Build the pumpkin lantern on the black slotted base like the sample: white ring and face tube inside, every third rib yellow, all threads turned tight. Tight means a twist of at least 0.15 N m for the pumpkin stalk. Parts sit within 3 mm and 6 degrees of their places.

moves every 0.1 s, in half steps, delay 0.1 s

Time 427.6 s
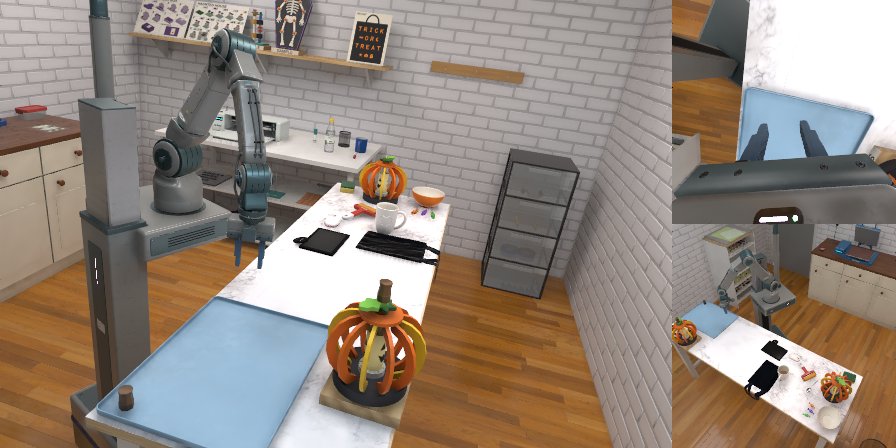C523 R459656520497600500600503500045e436531572

B450501485
B456501487
B463501489
B470501492
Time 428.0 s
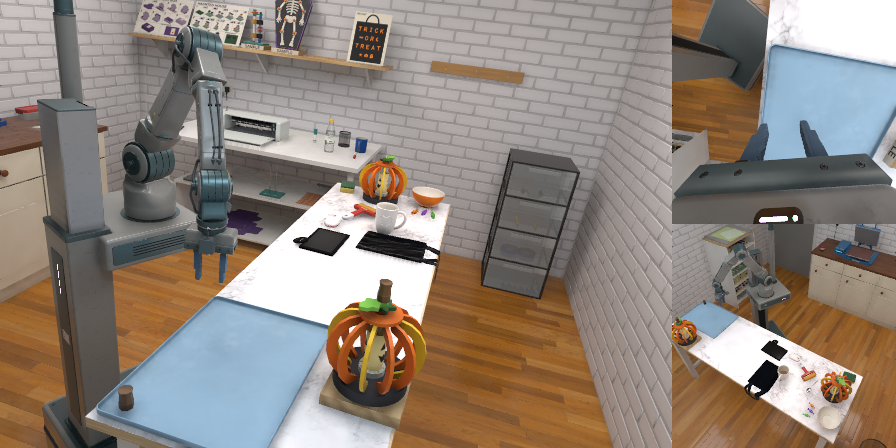C523 R440656499497600500600503495045e420531553

B478500495
B487500498
hold
hold
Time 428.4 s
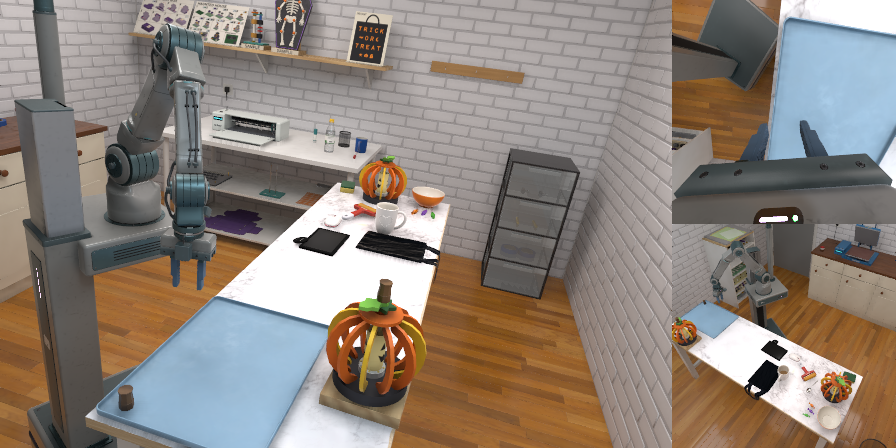C523 R432656491497600500600503494045e413531545

hold
hold
hold
R492506475500498500500 B500500500
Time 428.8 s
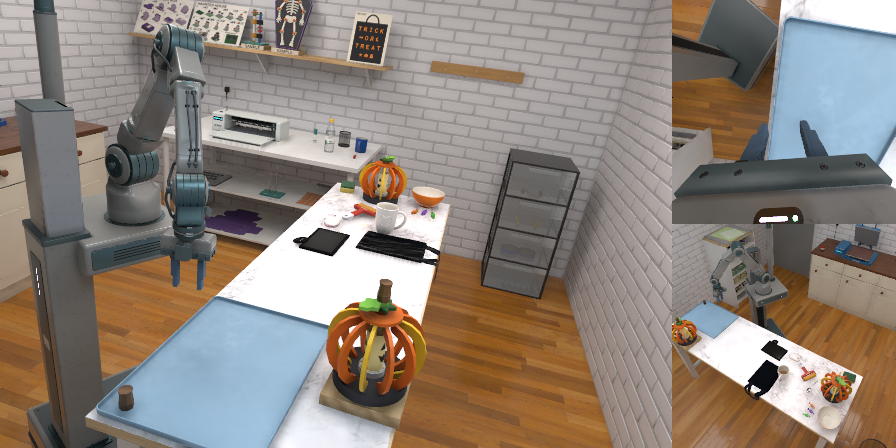C523 R432656491497600500600503494045e413531545

R487512444500496500500
R480516417501492498500
R475520404501488498500
R471522396499486498500
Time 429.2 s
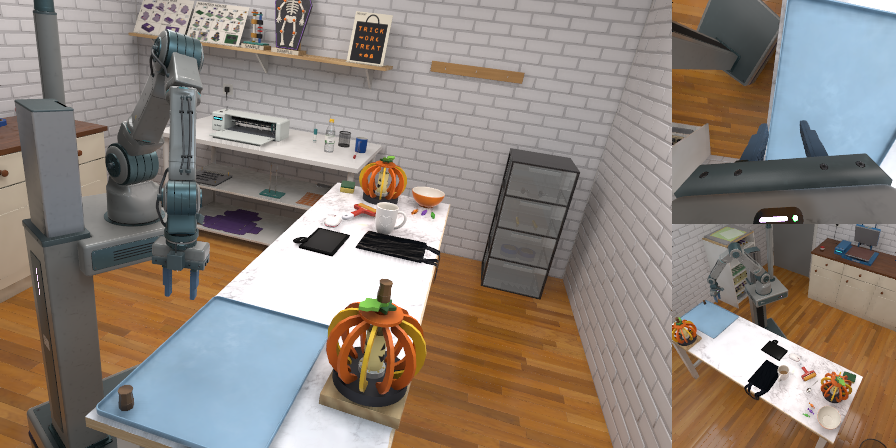C523 R430658481498600500600502497045e414535538

R472522394498484499500
R471522396500486500500
R473522397501486498500
R473524397499486498500
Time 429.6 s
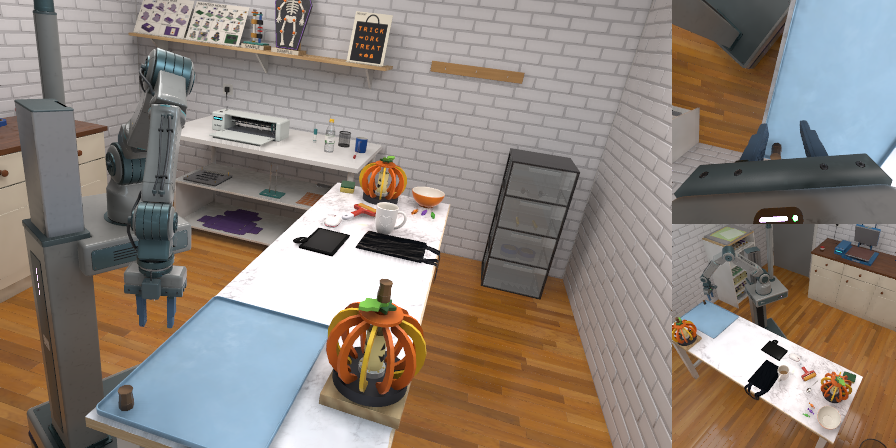C523 R424663458498600501600502508045e413545522

R472528399499486498500
R479534413499488498500
R482540431498492499500
R490542462498496499500
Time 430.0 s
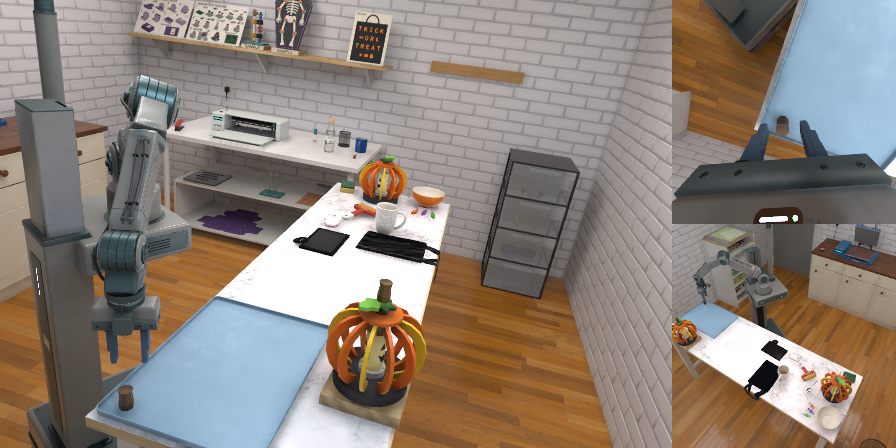C523 R419669437500600501598500518045e409558506

R497538487
R501522498
R500508500500500500500
hold
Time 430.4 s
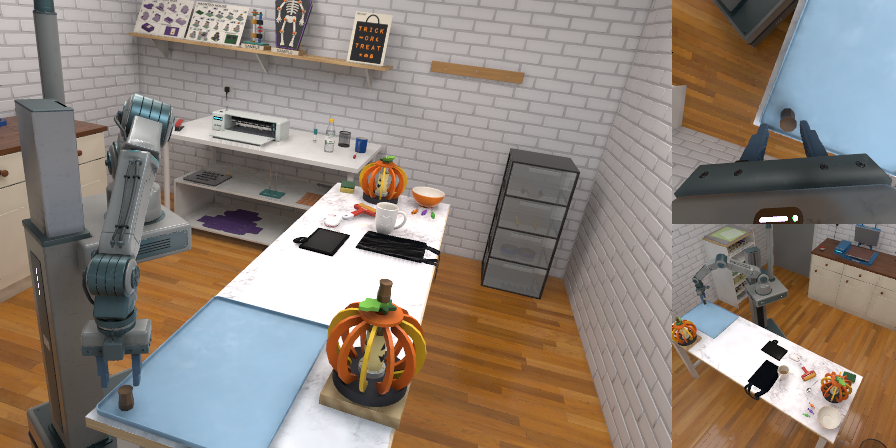C523 R417677432500600500598500520045e408565501

hold
hold
R506510502500502500500
R512522501500506500500
R510532501500510500500
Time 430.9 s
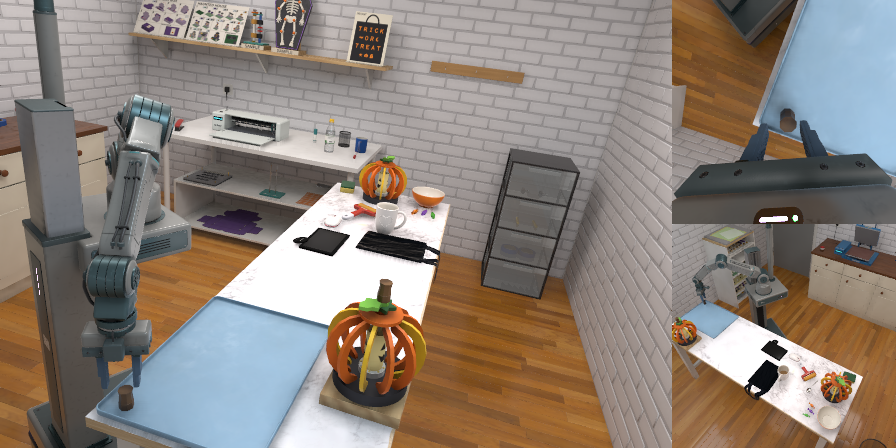C523 R418678432500600500598500519045e409566501

R504536499498512499500
R500532500498510499500
R499526502500508500500
R500514500
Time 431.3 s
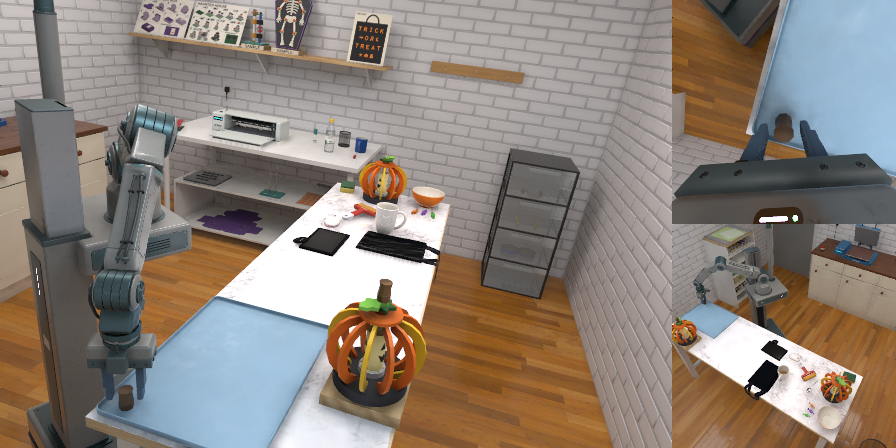C523 R419685432500600500599500512045e411570499

hold
R500500500
hold
hold
hold
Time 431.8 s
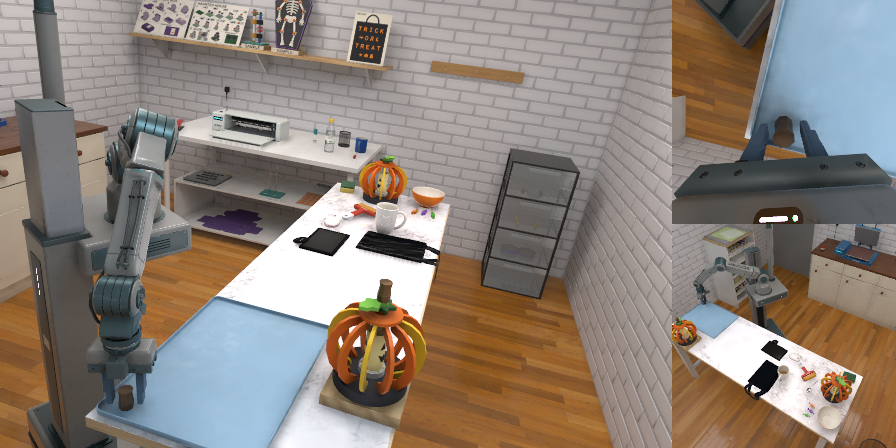C523 R419687432500600500600500510045e411571499

hold
R500500500500500500460
R500500500500500500460
R500500500500500500473
hold
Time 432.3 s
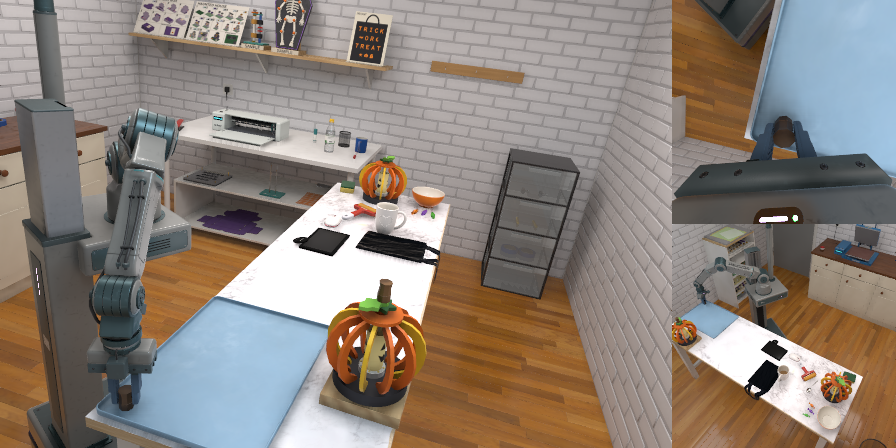C523 R419687432500600500600500510027e411571499

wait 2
R499476502
R500452506
R509442527
R516448552
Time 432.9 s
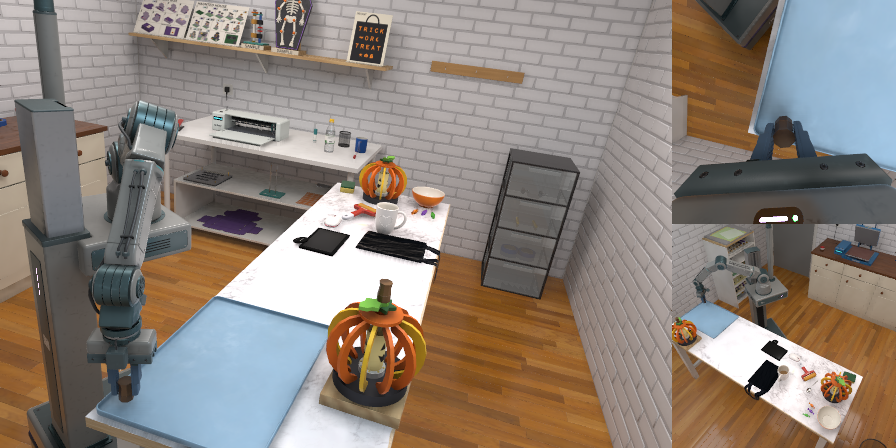C523 R419680433500600500600500510027e411568501

R526452576499502502500
R530456592
R532460599502502501500
R532464600
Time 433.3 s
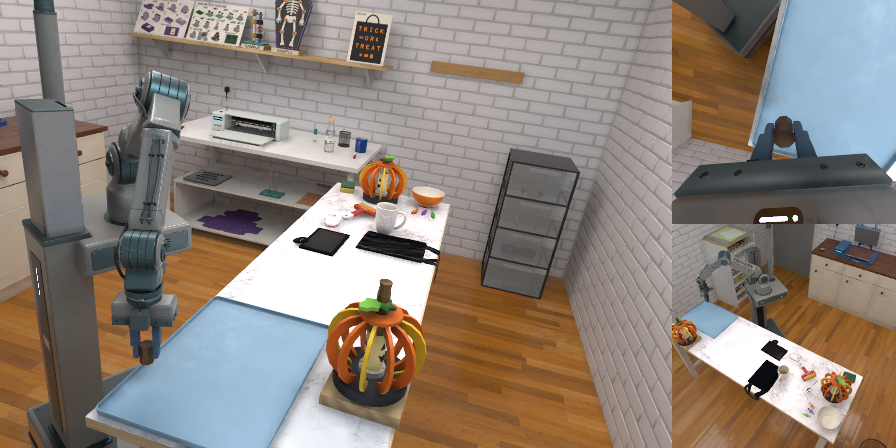C523 R425670450500600499600500509027e414554513

R532466600502502501500
R534464601500504500500
R534464601
R532464600
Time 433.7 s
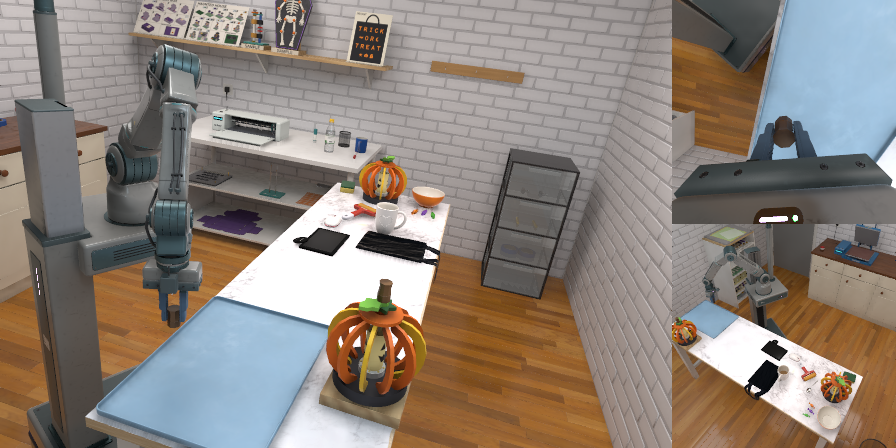C523 R432662472500600499600500507027e415541529

R532466600502502501500
R534466601
R533466603502502501500
R532464600
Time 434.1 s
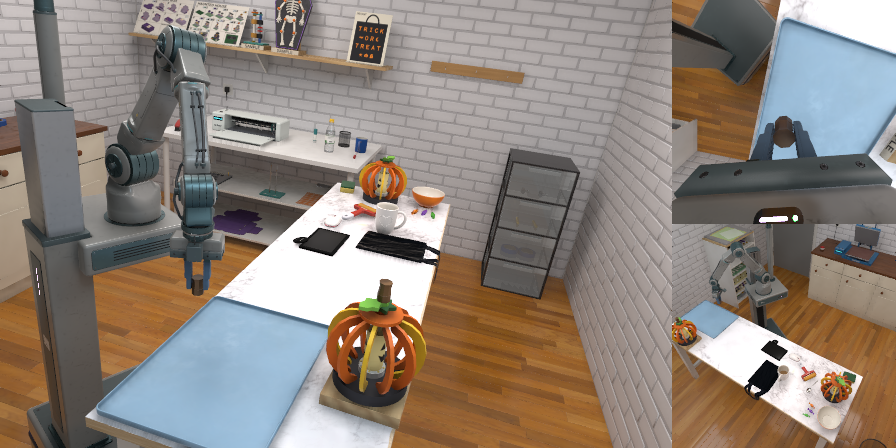C523 R439655494500600499600500506027e414532545

R534464601500504500500
R534466601
R533466603502502501500
R532464600502502501500
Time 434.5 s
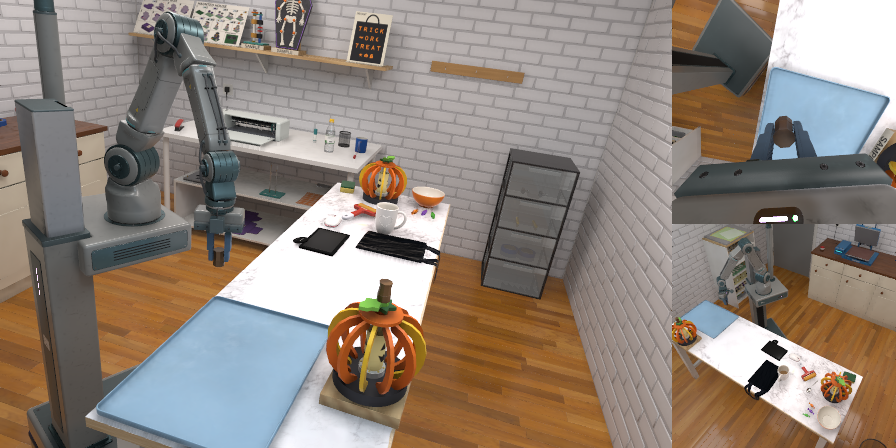C523 R446647516500600499600500503027e408525561

R532464600
R531466602502502501500
R534466601
R534464601501502498500
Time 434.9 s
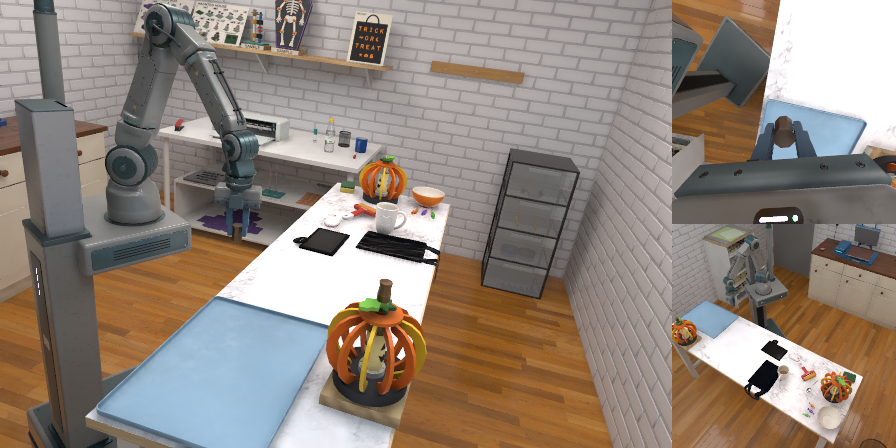C523 R452640538499600500600501502027e400520571

R534464601501504498500
R532466600
R532466600502502501500
R532466600
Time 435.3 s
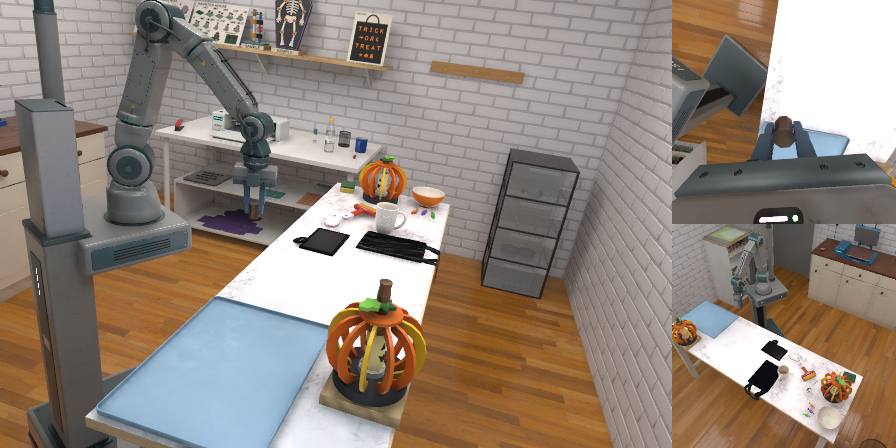C523 R459632560500600499600500500027e393518576

R533464603500502500500
R533464603500504500500
R532466600
R532466599
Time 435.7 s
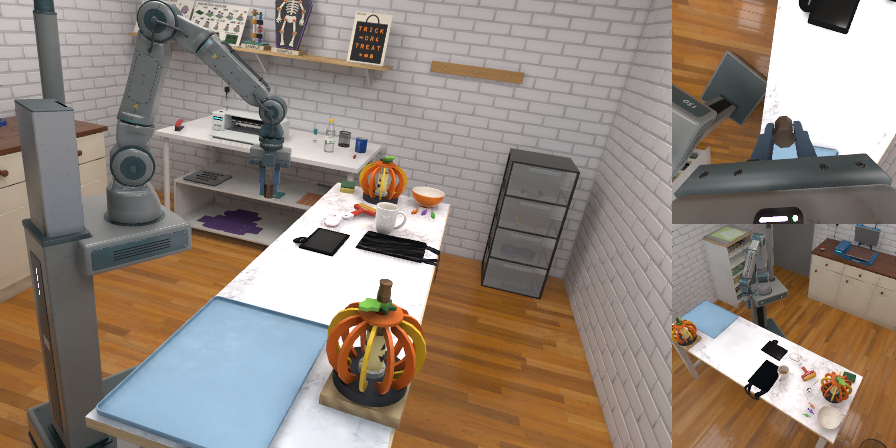C523 R466624582500600499600500498027e392518581

R532466599
R530468594502502501500
R523474575e518506516
R516482552e514504508
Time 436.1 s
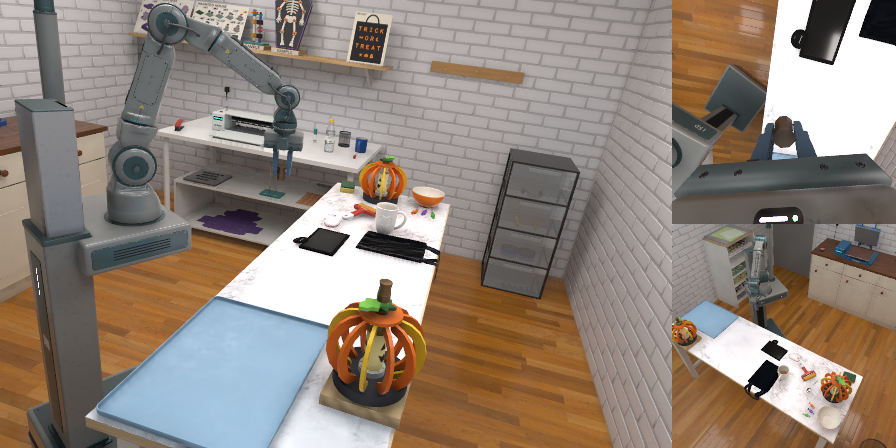C523 R473617602500600500600500497027e395519586

R509490526
hold
hold
hold
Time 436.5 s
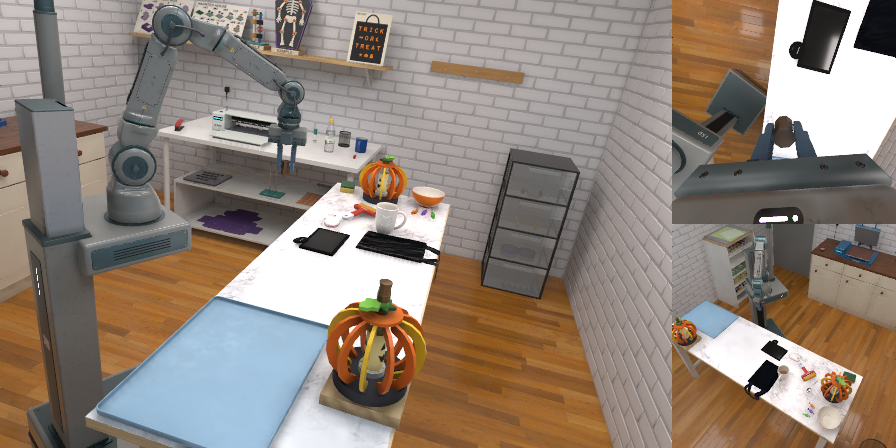C523 R474615608500600500600500497027e397520587

hold
hold
B502500501
B506500502
B513500503
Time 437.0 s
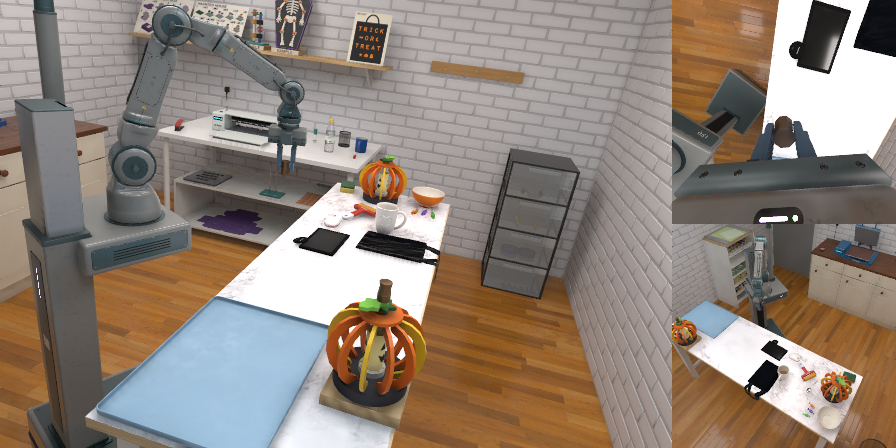C523 R474615607500600500600500497027e397520587

B520500505
B527500508
B534500510
B540500511
